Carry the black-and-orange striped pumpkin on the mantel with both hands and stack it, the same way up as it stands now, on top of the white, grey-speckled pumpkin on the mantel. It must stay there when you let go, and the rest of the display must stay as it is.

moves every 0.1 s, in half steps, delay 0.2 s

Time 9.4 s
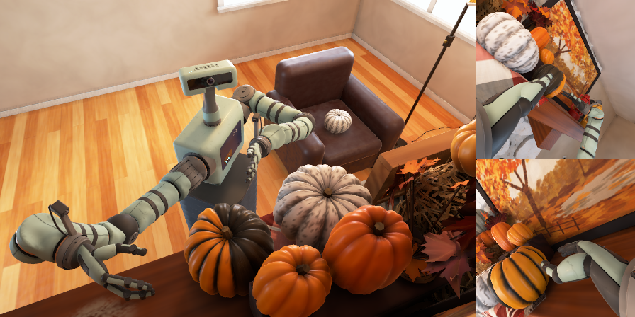C549 R452629305592519533534499406043t533543597i519599600m503601603e412685350 L488647378408486464461526589025t547413563i522379581m503372586e557697466

Rt499512486
Rt504507488
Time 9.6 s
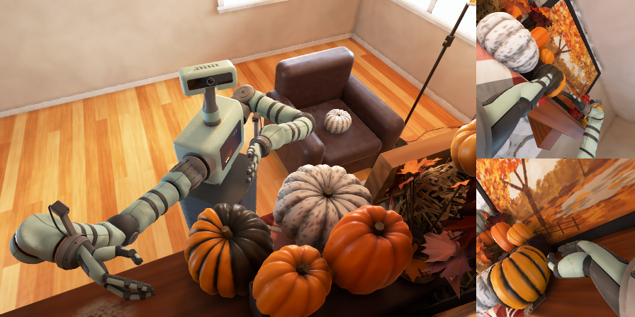C549 R452629305592519533534499406030t534558587i519600599m503601603e412685350 L488647378408486464461526589025t547413563i522379581m503372586e557697466

Rt506504492
Rt507503494
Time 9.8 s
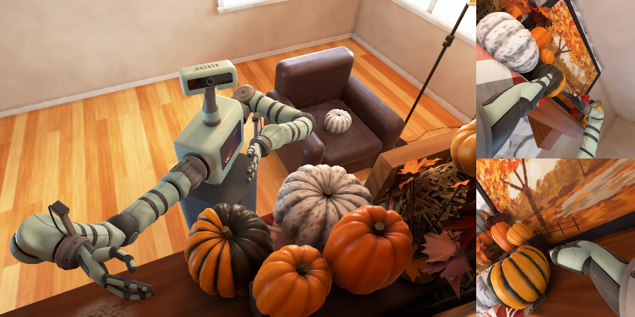C549 R452629305592519533534499406020t533567576i519600599m503601603e412685350 L488647378408486464461526589025t547413563i522379581m503372586e557697466

R500496506t506503494
Rt506503493
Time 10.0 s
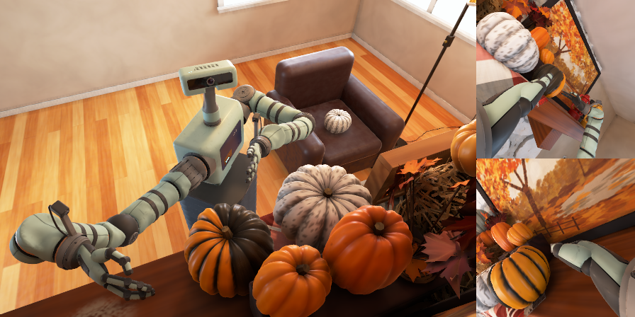C549 R452629305592519533534499406017t537570570i519600599m503601603e412685350 L488647378408486464461526589025t547413563i522379581m503372586e557697466

hold
Rt502501496
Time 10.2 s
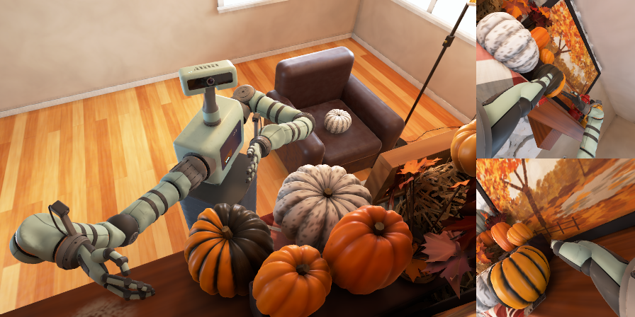C549 R452629305592519533534499406016t541572567i519600599m503601603e412685350 L488647378408486464461526589025t547413563i522379581m503372586e557697466

hold
hold
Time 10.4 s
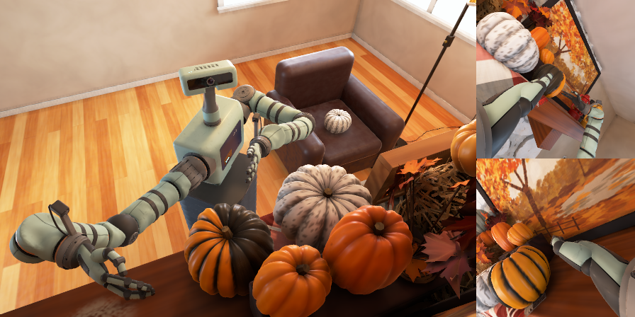C549 R452629305592519533534499406014t544574563i519600599m503601603e412685350 L488647378408486464461526589025t547413563i522379581m503372586e557697466

R511500504500498500500 L499496498
R528504499 L498494491
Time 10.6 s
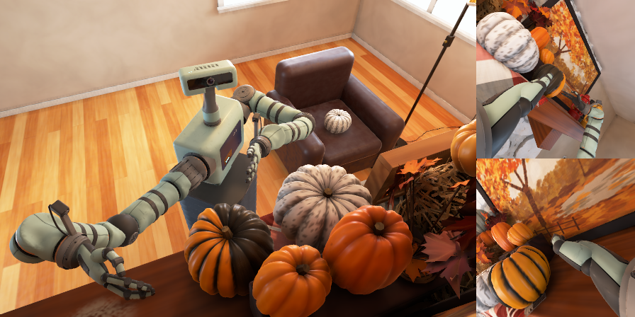C549 R452629305592519533534499406013t544574561i519600599m503601603e412685350 L488647378408486464461526589025t547413563i522379581m503372586e557697466

R547506497498498501500t501501499 L497492481498500501500
R563506494498498501500 L498488473
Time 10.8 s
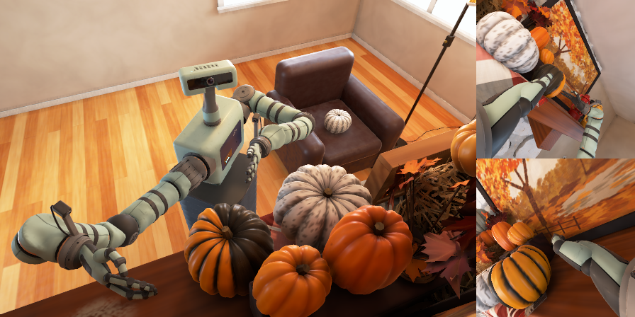C549 R454629305592519534535499406013t544574561i519600599m503601603e412685350 L488647377408486464461526589025t547413563i522379581m503372586e557697465

R570504490 L497488466
R572498492 L497488463
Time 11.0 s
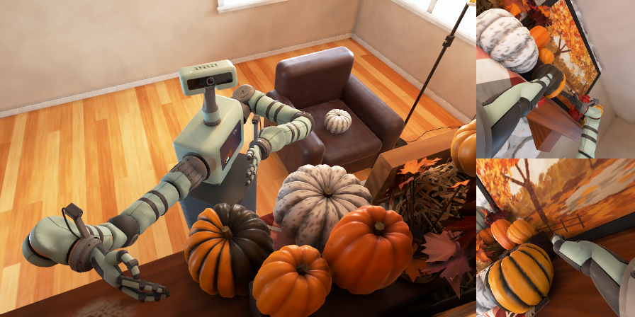C549 R460630304592520534535498406013t545574561i519600599m503601603e412686349 L488646374408485464461526588025t547413563i522379581m503372586e556695464

R566494494 L496488467499500498500
R556492497500500500500 L497490471
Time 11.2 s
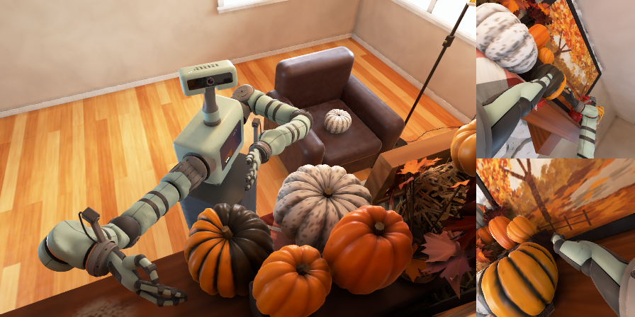C549 R468631302592520535536499407013t545575560i519600599m503601603e413686349 L487645370408485464462526589025t547413563i522379581m503372586e554691463

R541492499t499500500 L496492480
R530492501 L497492487
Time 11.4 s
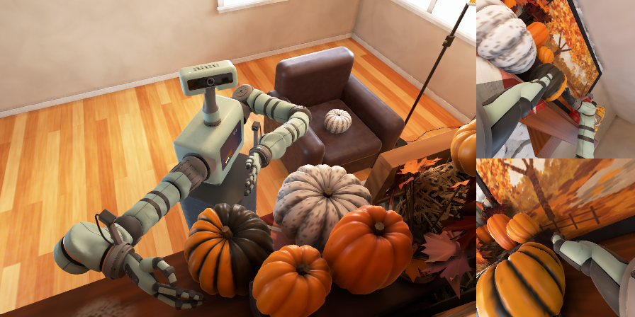C549 R475631301591520535536499407013t545575560i519600599m503601603e415684348 L487644365408485465462527589025t547413563i522379581m503372586e551686462

R521494509 L497494490
R513496518 L496494493
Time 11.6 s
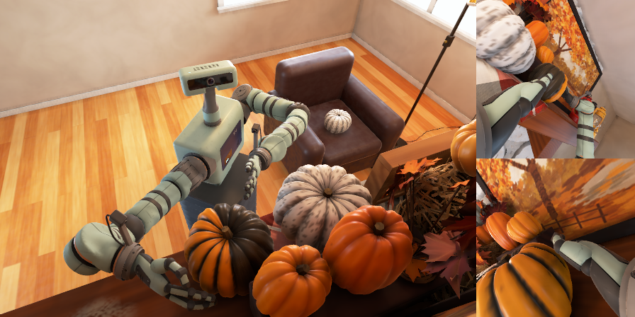C549 R479630301591520535536499407013t545575560i519600599m503601603e417683348 L487644363408485465462527588025t547413563i522379581m503372586e549682462

R505498525499502496500t499499499 L496494495
R502500527499506490500 L496496495
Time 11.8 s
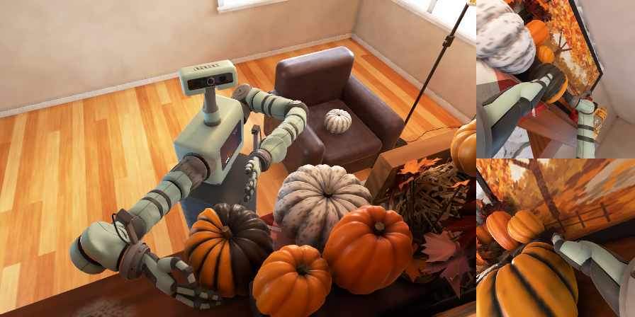C549 R482630302591520535536499407013t545575560i519600599m503601603e418682348 L487644361408485465462527588025t547413563i522379581m503372586e547679461

R498500528498508486500 L495496494
R499502530499508483500t501500500 L495494494
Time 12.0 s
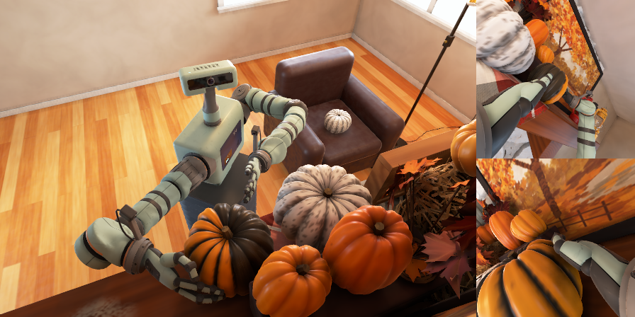C549 R482630304592518533534498406013t544575560i519600599m503602603e416684348 L487643360408485465462527588025t547413563i522379581m503372586e546678461

R501502528498508486500m500498501 L496496498
R501500526499506490500i499500500e477522507 L497496500
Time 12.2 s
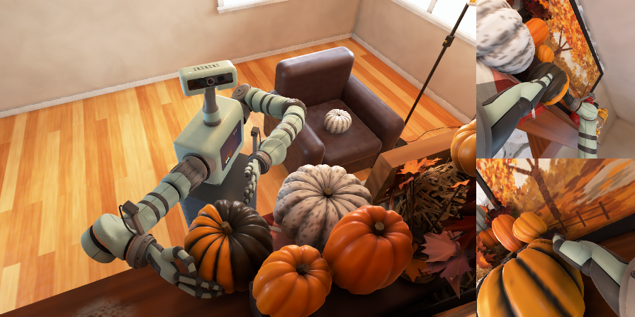C549 R482630306594513530531495405014t544574559i519601599m503602603e413688348 L486643359408485464462527588025t547413563i522379581m503372586e545676461

R501498517499504493500i498501499m500497501
Rm500497502
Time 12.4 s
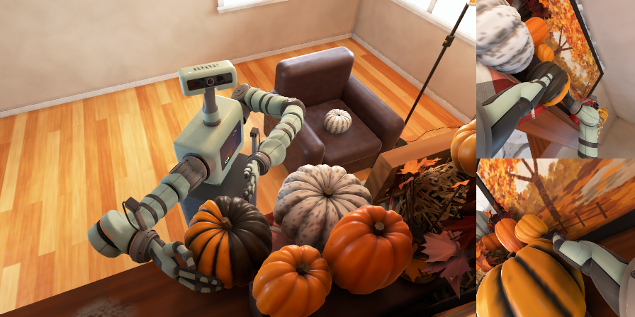C549 R483631308596508527527493404014t545574559i520601599m503601603e410692348 L486643358408485464462527588025t547413563i522379581m503372586e544675461

Ri498502498
Ri499505497m500499501
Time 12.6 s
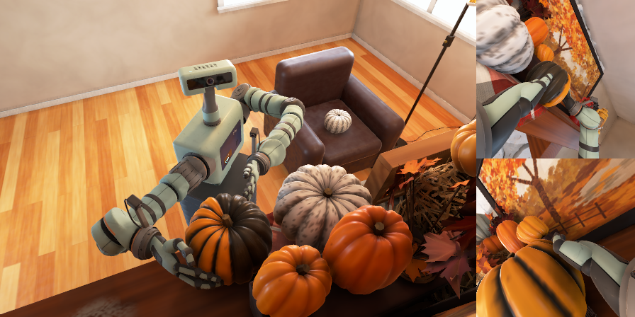C549 R483631309597506526526492404014t545574559i519601599m504600603e408693349 L486643358408485464462527588025t547413563i522379581m503372586e543675460

Ri500506496m500500499
Ri502505496m499502498
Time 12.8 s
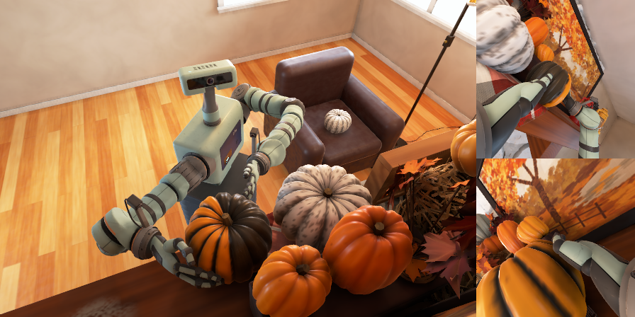C549 R483631309596506526526492404013t545574559i518601599m504600604e408694349 L486643358408485464462527588025t547413563i522379581m503372586e543675460

Ri502498501m499502497
Ri501496502m500502498 L499498508
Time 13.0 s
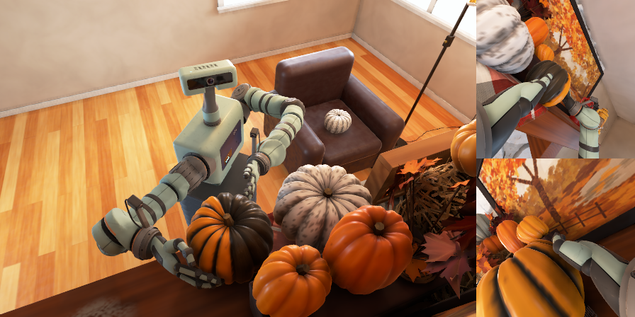C549 R483631309596506526526492404015t545574560i518604597m504600604e408694349 L486643358408485464462527588025t547413563i522379581m503372586e543675460

Rm500501500
Rm500500501
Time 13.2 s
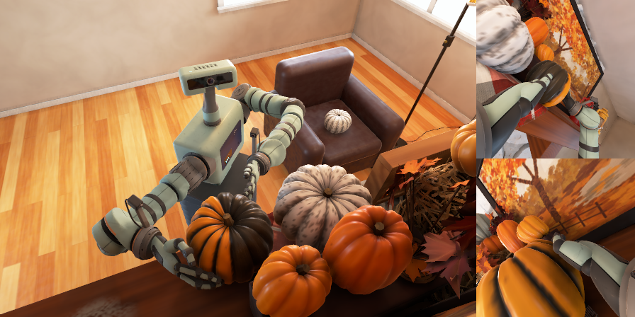C549 R483631309596506526526492404014t545574560i519601598m503601602e408694349 L486643358408485464462527588025t547413563i522379581m503372586e543675460

Ri500505497
R501496507
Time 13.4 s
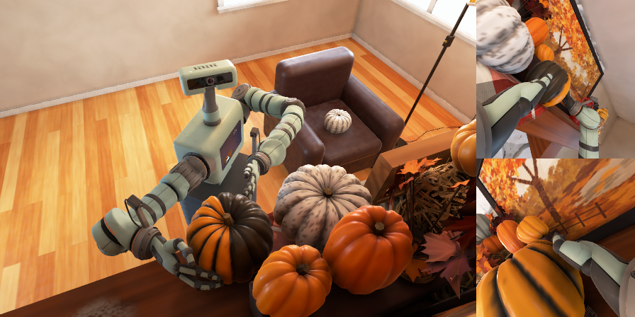C549 R483631309596506526526492404013t545574560i519599600m503602602e408694349 L486643358408485464462527588025t547413563i522379581m503372586e544675460

R499496508i499506496 L498496507
R493496511500502500500i500501499
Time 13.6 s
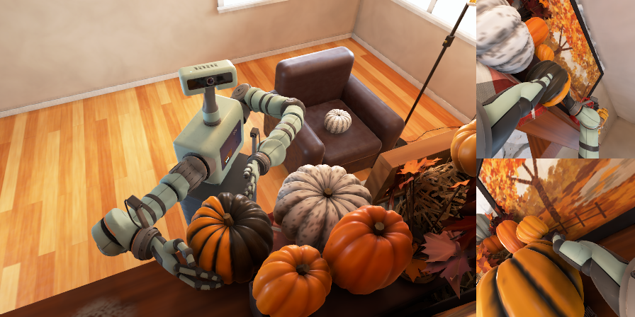C549 R483631309596506526526492404014t545574560i519600599m503602603e408694349 L486643358408485464462527588025t547413563i522379581m503372586e544675460

R490496513502504499500i500499501
R495498515500504497500 L497496503500502500500
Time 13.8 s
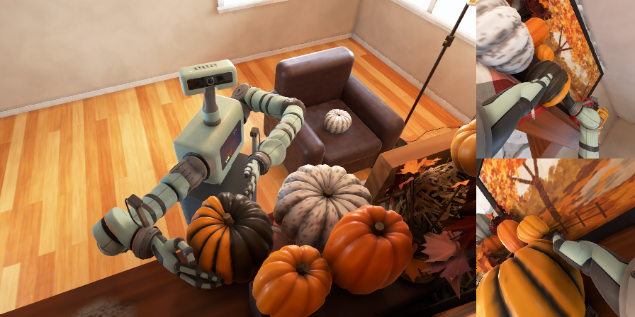C549 R483631310596506526526492404015t545574560i519602598m503602603e408694349 L486643358408485464462527588025t547413563i522379581m503372586e544675460

R500498518499502496500i501500500 L494496502
R501498520499500496500i500499500m501498501 L493496504500504500500
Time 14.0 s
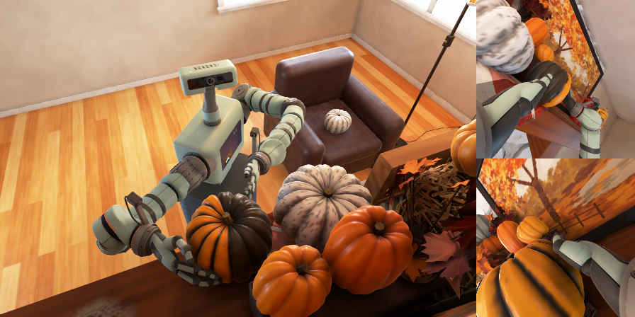C549 R482631311597505524524493403014t545574560i519601599m503602602e407694349 L486643358408485465462527589025t547413563i522379581m503372586e544675460

R503498519i500497501m501496502 L495494504
R503498516i499496502m501494503 L497494505
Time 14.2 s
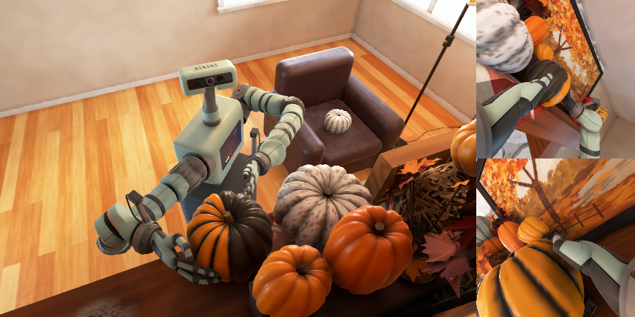C549 R482631312597504523524492403015t545574560i520601598m503603602e407695350 L485643358407485466463527589025t547413563i522379581m503372586e543674460

R503496513i499499501m501492504 L497496505500502500500
Ri499497502m500491504 L498498504
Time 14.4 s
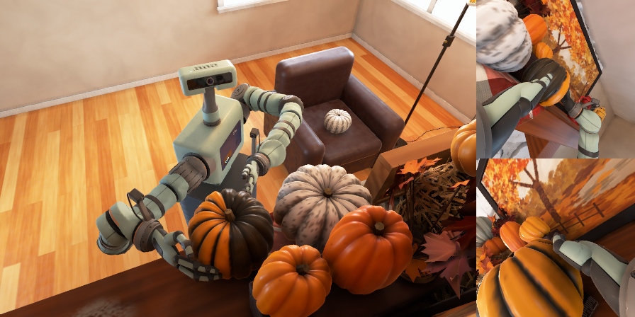C549 R482631313597503523524492403014t545574560i520599599m504603603e406696350 L485642358407485467464527589025t547413563i522379581m503372586e542672461

R502496509m499489504
Rm498488503
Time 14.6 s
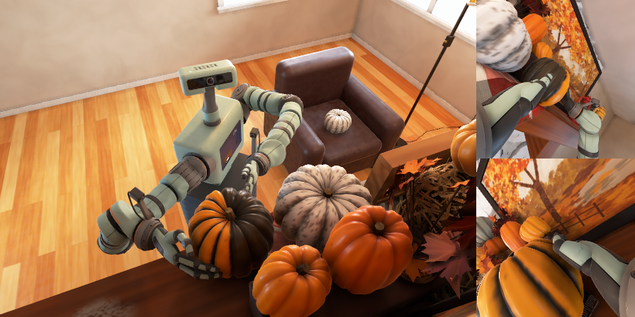C549 R482631313597503523523492403015t545574560i519601599m504603603e406696350 L485642358407485467464526590025t547413563i522379581m503372586e541671461

Ri499496502m498490503
Ri499493503m499489503 Lm501500500
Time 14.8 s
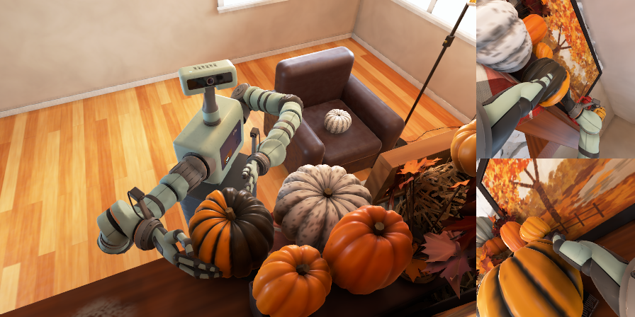C549 R482631313597503523523492403014t545574560i519600599m504602603e406696350 L485642358407485467464526589025t547413563i522379581m503372586e541671461

Ri499487505m500485504
Ri499486505
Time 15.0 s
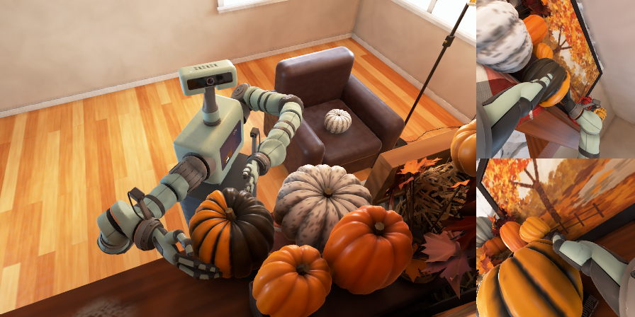C549 R482631313597503523523492403013t545574560i518599600m503602603e406696350 L485642358407485466463526589025t547413563i522379581m504372586e542672461

hold
hold
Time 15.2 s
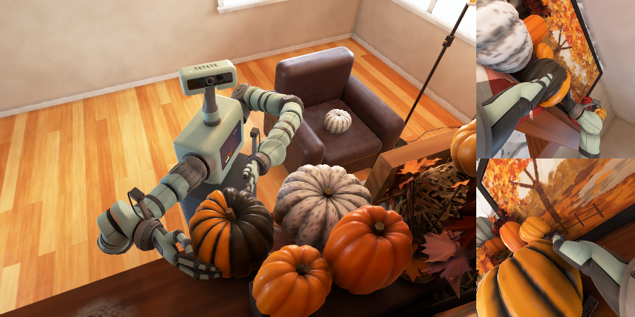C549 R482631313597503523523491403011t545574560i518597601m503600604e406696350 L485642358407485466463526589025t547413563i522379581m504372586e542672461

hold
Lm499500501
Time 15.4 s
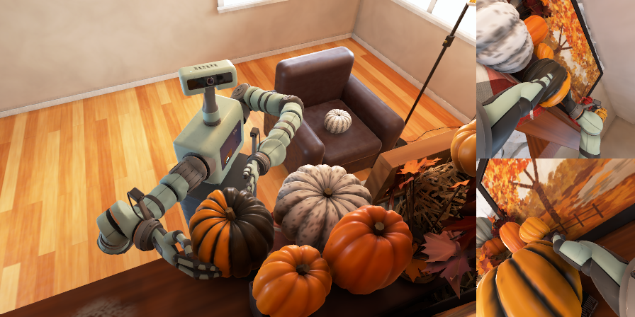C549 R482631313597503522522491403010t545574560i518595601m503599604e406696350 L485642358407485465463526589025t547413563i522379581m504372586e542672461

hold
Lm499499499
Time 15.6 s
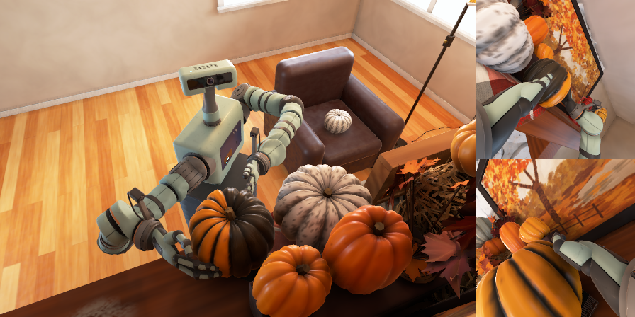C549 R482631313597503522522491403010t545574560i518595601m503599604e406696350 L485642358407485465463526589025t547413563i522379581m504372586e542672461

Lm499498497
hold
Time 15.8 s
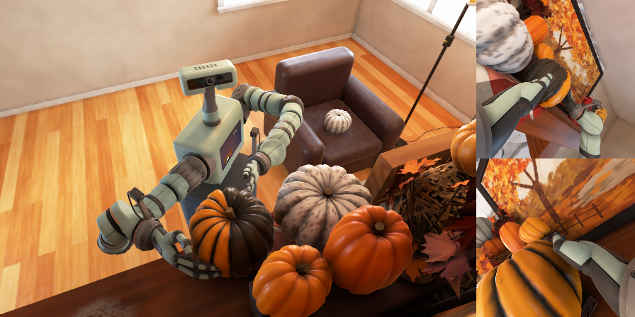C549 R482631313597503522522491403010t545574559i518595601m503599604e406696350 L485642358407485465463526589025t547413563i522379581m504372587e542672461

Lm500499498
Lm500500501
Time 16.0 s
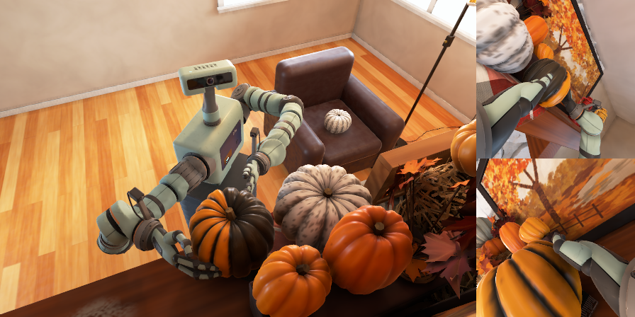C549 R482631313597503522522491403010t545574559i518595601m503599604e406696350 L485642358407485465463526589025t547413563i522379581m504371586e542672461

hold
R505498512500496500500
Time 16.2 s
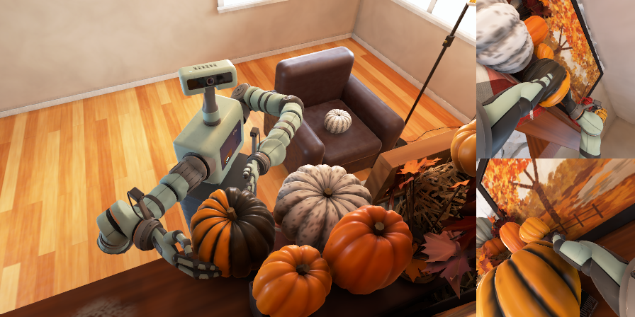C549 R482631313597503522522491403010t545574559i518595601m503599604e406696350 L485642358407485465462526589026t547413563i522379581m504370584e542672461

R505494515 L491496508m500501501
R503490519 L488492510496504498500
